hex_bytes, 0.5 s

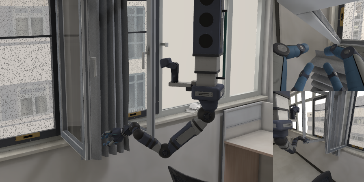R -207 825 2632, -76 47 45, 16 -53 83, 48, tips 0 -38 146, 26 0 147, 0 27 147, -26 0 147. Base. Camera 2049, 0 18 98, 100 1 0

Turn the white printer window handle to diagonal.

CF39654ED4639E4758E588008DD7FB79F80080080079F800861800800800800800
